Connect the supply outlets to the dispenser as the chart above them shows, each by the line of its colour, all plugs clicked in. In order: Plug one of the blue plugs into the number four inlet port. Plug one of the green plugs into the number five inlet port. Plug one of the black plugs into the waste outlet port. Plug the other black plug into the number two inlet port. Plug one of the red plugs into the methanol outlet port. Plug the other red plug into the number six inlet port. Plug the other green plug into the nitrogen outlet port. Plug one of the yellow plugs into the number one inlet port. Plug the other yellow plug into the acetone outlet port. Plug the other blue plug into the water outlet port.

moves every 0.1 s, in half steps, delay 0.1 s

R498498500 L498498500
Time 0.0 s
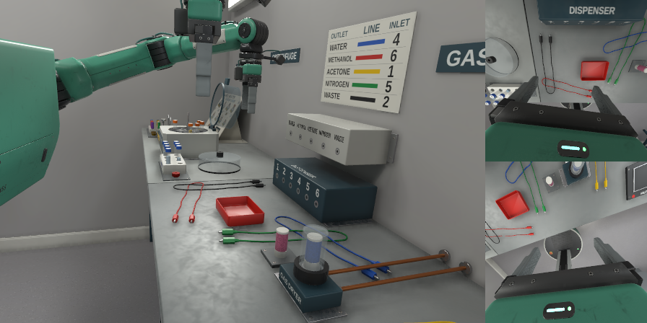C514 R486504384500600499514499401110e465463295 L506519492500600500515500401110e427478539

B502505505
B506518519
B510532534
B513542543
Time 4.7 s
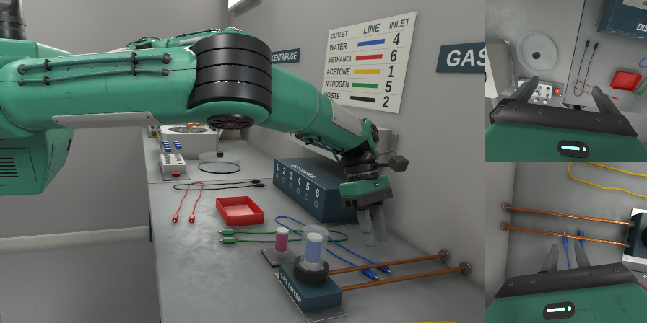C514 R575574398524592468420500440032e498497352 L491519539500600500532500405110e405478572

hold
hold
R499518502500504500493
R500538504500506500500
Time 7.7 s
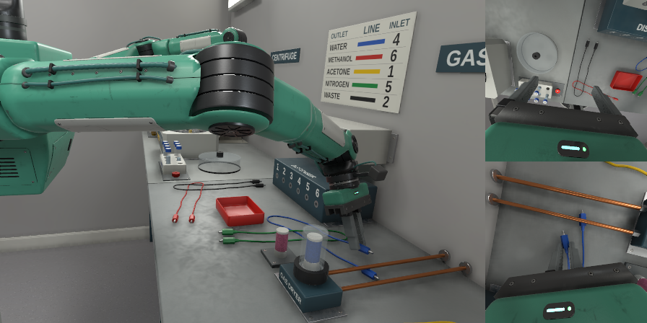C514 R567579407527592472429500430014e498499353 L491519539500600500532500405110e405478572

R414432560500456500500
R409448568500456500500
R404462573499454502500
R404474579499454502500
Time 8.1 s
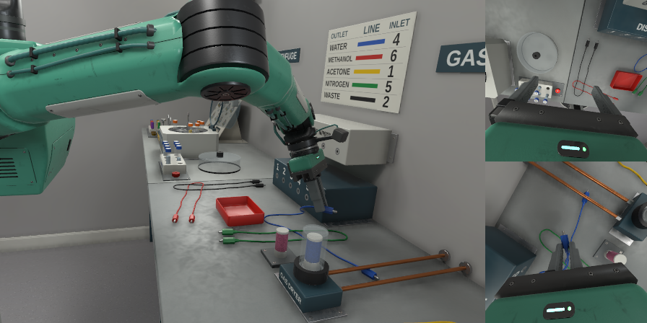C514 R548565421536592483456500410013e495488348 L491519539500600500532500405110e405478572

R409482588500456500500
R419498596500456500500e507490551
R433514604502454501500e511502567
R450532609502454501500e513520577
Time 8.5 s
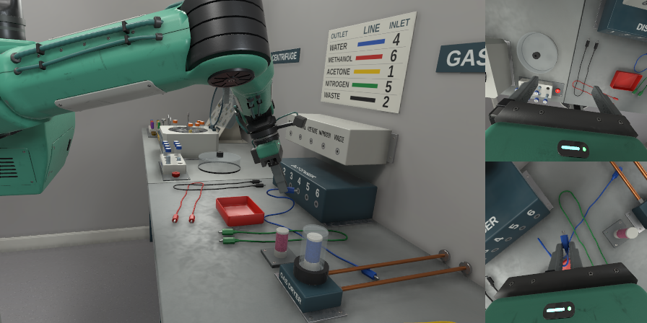C514 R530563441539592495490500401013e496484354 L491518539500600500532500405110e405478572

R469544611500456500500
R497546601500458500500
R519540584502464501500
R533528551503476499500
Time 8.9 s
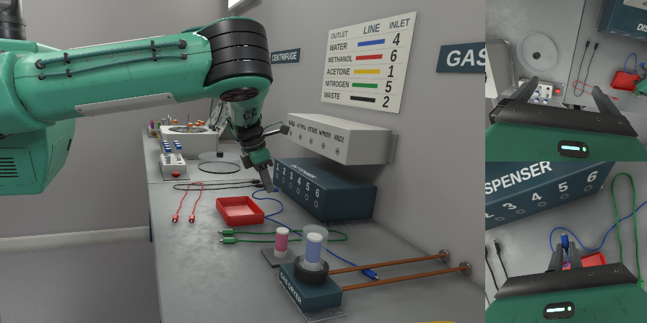C514 R526573465538592508523499403013e498490371 L491519539500600500532500405110e405478572

R536516522503488499500
R524504506
R507500499
hold
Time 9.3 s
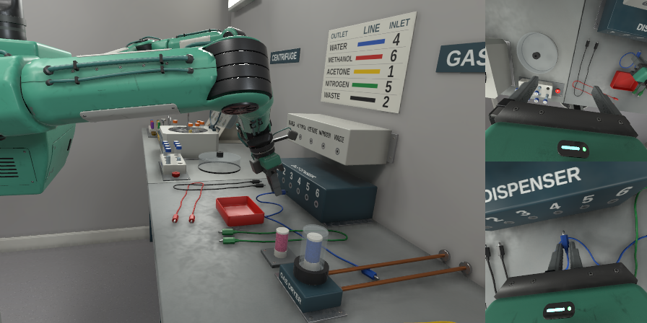C514 R531577471537592512531500405013e499495376 L491519539500600500532500405110e405478572

hold
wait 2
R502498496
hold
hold
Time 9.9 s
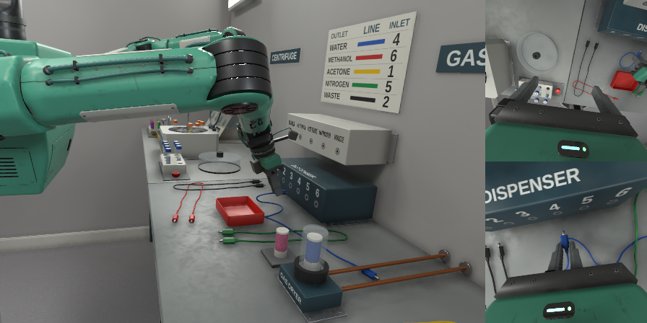C514 R532577470537592512531500405013e499495376 L491519539500600500532500405110e405478572

hold
R518498510
R533498518
R528500516
R518500508
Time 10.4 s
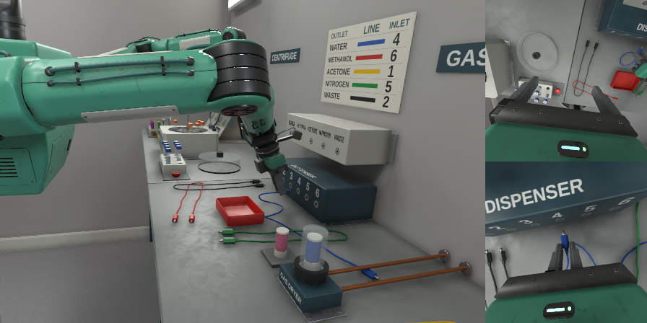C514 R536577473537592512531500405013e499496379 L491519539500600500532500405110e405478572

R513498501
R511496500
R514496504
R517498505
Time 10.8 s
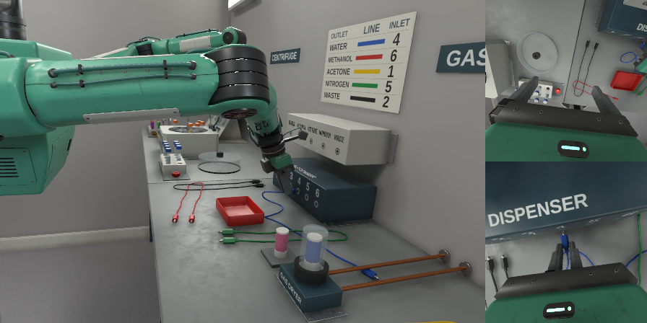C514 R539577474537592512531500405013e499497381 L491519539500600500532500405110e405478572

R518498503
R520498504
R518498503
hold
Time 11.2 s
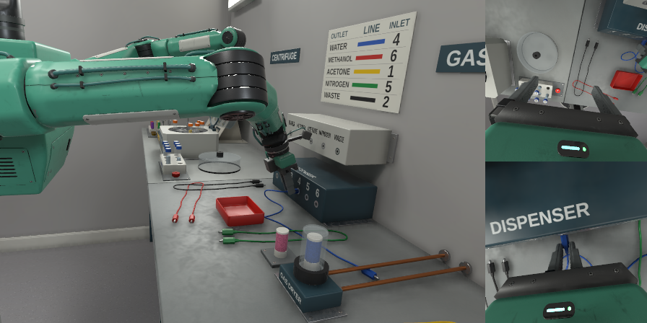C514 R542577475536593511530500405014e499499383 L491518539500600500532500405110e405478572

R503498499
R495498496
R493498495
hold
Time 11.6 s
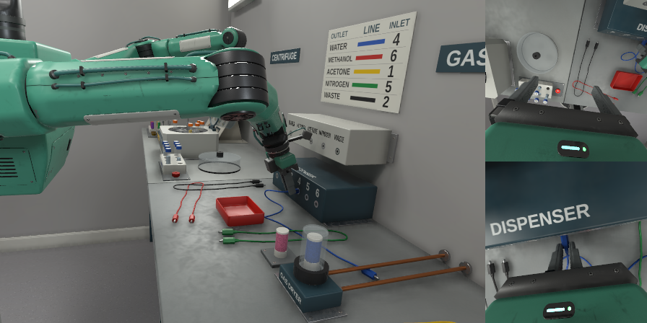C514 R542577475537592512531500405013e499498382 L491519539500600500532500405110e405478572

hold
R493498497500500500518
hold
R497496497
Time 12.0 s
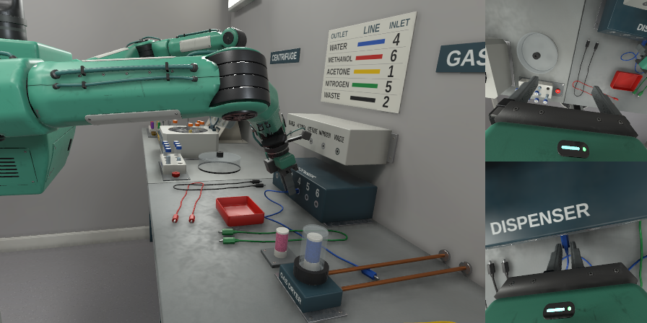C514 R542577475537592512531500405028e499498382 L491519539500600500532500405110e405478572

hold
R494486493500502500500
R480468485500506500500
R472462479500516500500
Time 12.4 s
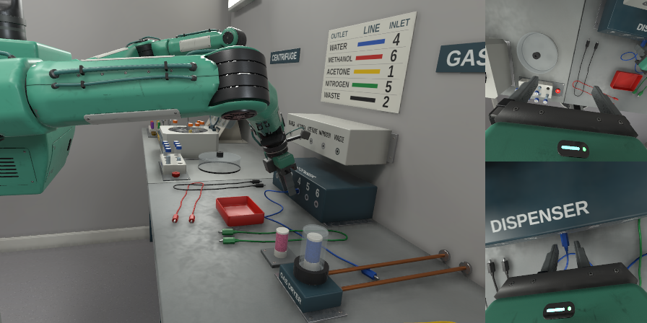C514 R541576475537592512530500405031e499497381 L491519539500600500532500405110e405478572

R475472477500534500500e494470504
R479482472501548498500e496480516
R479488467499556497500e496486516
R478492465498560499500
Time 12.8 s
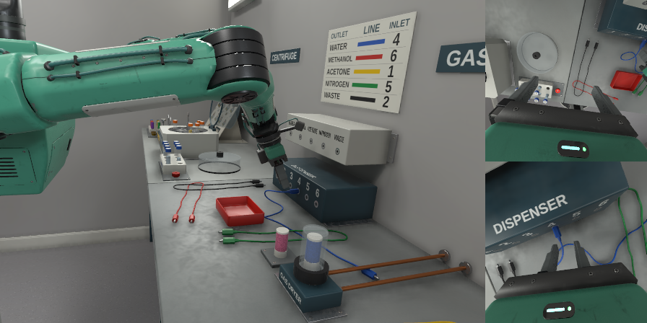C514 R536570470540592503506500400031e498491380 L491519539500600500532500405110e405478572

R475494461498560499500
R475496461499560497500
R475496461499560497500
R475498461499562497500
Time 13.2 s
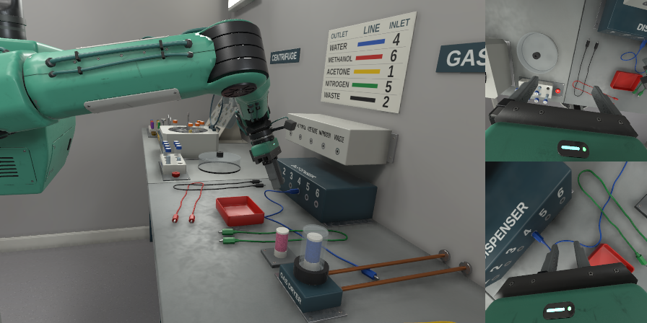C514 R531568462538591484461500408031e497488383 L491519539500600500532500405110e405478572

R475498461498562499500
R475500461498560499500
R475502461498560499500
R473502461498560499500
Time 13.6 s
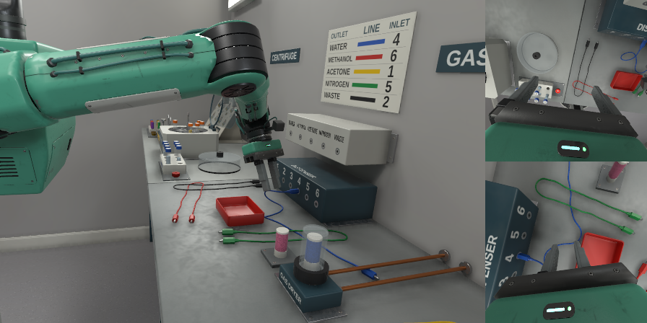C514 R526568454528590467423500436031e497489384 L491519539500600500532500405110e405478572

R472502462498560499500
R472502464498560499500e502506496
R471502466497562501500
R473500467497562501500
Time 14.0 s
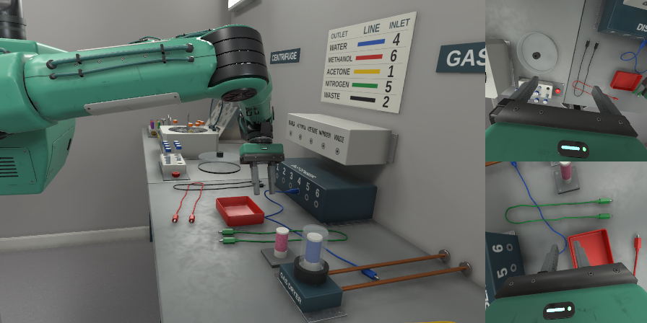C514 R520569446510589456403500477031e497490382 L491519539500600500532500405110e405478572

R473502465497560501500
R473502465498560499500
R473502467497560501500
R472502469497560501500
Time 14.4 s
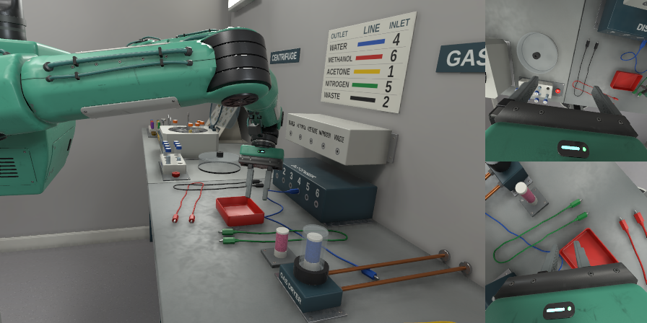C514 R514570439489589455403500524031e498492377 L491519539500600500532500405110e405478572

R473502471497562501500
R473502471499560502500
R473504471499560502500e499504450
R475504472497560501500
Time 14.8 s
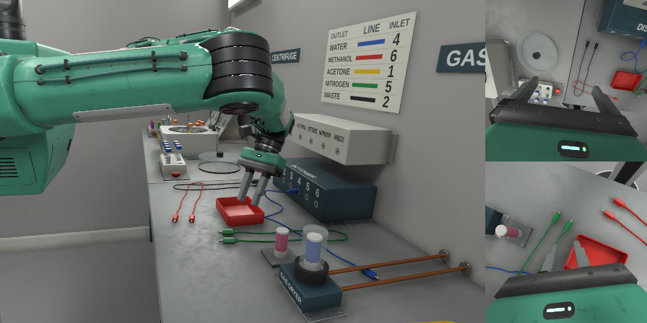C514 R508571432469588464425500566031e499494367 L491519539500600500532500405110e405478572

R475504472499560502500
R476504475499558502500
R480504476498554504500
R484508482499542502500
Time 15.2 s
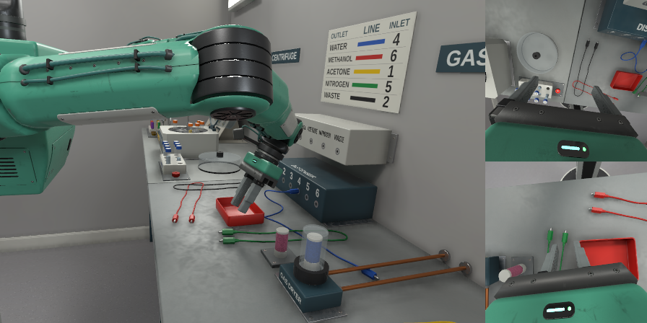C514 R503572427455587481462501593031e498495353 L491519539500600500532500405110e405478572

R486514486499526502500
R491512490500514500500
hold
R498498499500500500500
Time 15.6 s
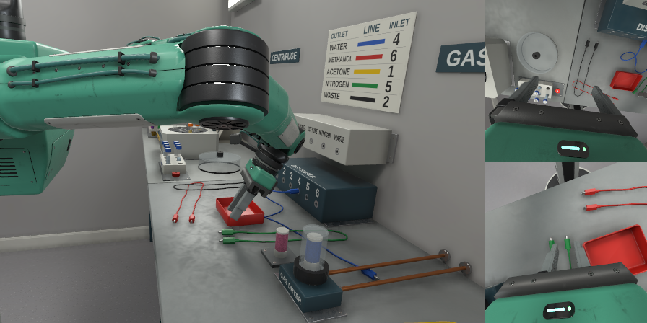C514 R500575423451587491484501599031e496497345 L491519539500600500532500405110e405478572

R498498499
hold
hold
R498528499500502500500
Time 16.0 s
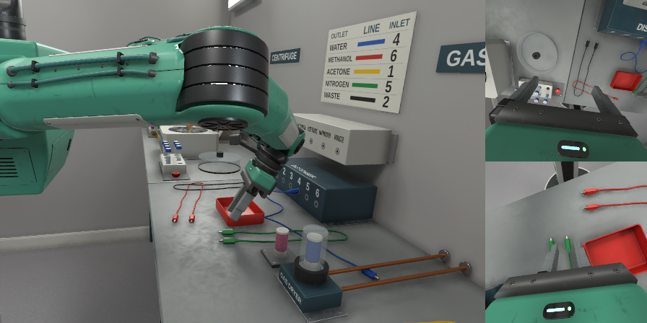C514 R500575423451587491484501599031e496497345 L491519539500600500532500405110e405478572

R497556501502504501500
R497550501
R498528499
R496516498
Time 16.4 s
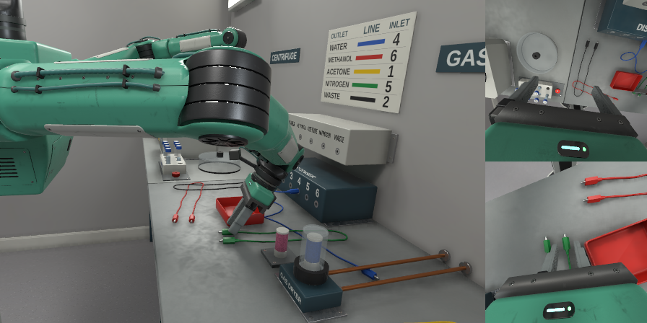C514 R500584424450586493486500599031e497502346 L491519539500600500532500405110e405478572

R496512498
R498506499
hold
hold
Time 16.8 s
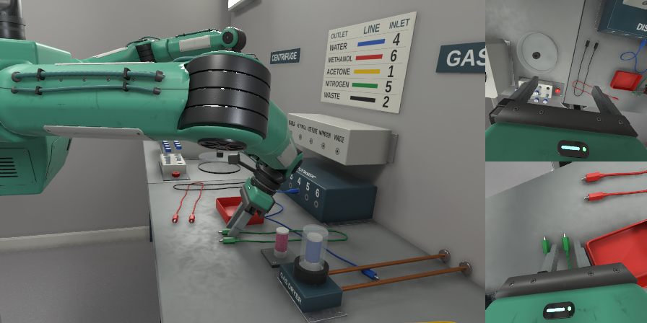C514 R499586423450586493486500599032e497503346 L491518539500600500532500405110e405478572

R500502500500502500468
hold
R498502499501500498500
hold
R497498501
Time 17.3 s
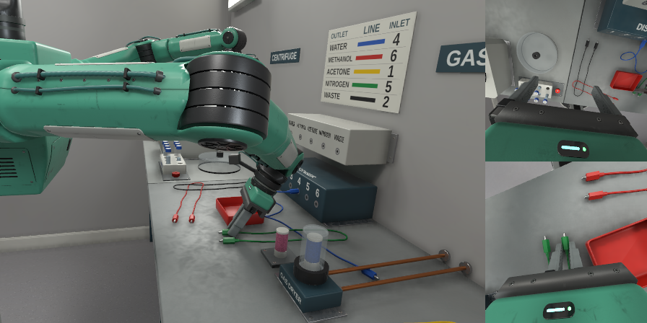C514 R500586423450586493487501599014e497503346 L491519539500600500532500405110e405478572

R497480501502492501500e501484509
R497456497502482501500e500472511
R498440495501466498500e501472518
R499436493500452500500e502472527
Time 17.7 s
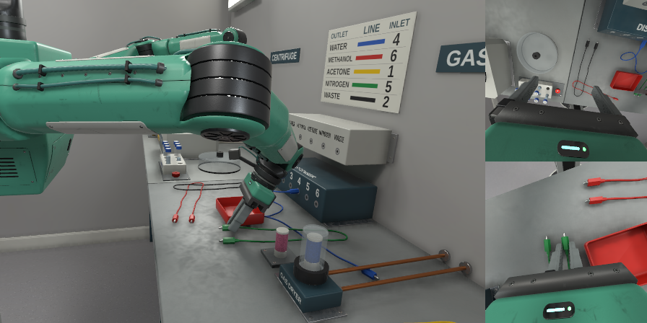C514 R500582423451586490480500598013e497499347 L491519539500600500532500405110e405478572

R501434492498444499500e502468536
R503432493498440499500e499462532
R503432493500438500500
R503432493500438500500
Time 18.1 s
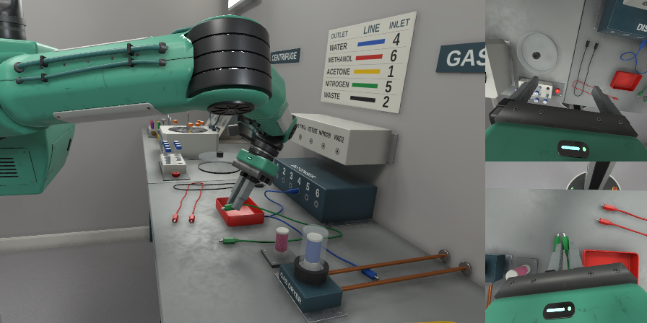C514 R500567422459587471442500582013e497491353 L491519539500600500532500405110e405478572

R506432496500440500500e495462528
R508432501500440500500e487438536
R514436508500440500500e480424542
R520440519500440500500e481434546
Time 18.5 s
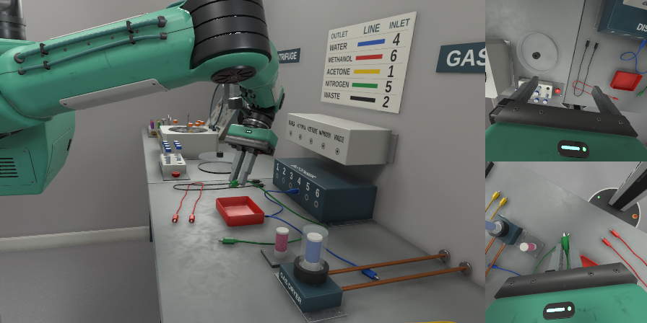C514 R502553422477586456411500546013e495480358 L491519539500600500532500405110e405478572

R529450529498440499500e487458547
R536460539500438500500e485462550
R542472546500438500500e484466554
R544482551501440498500e491482548
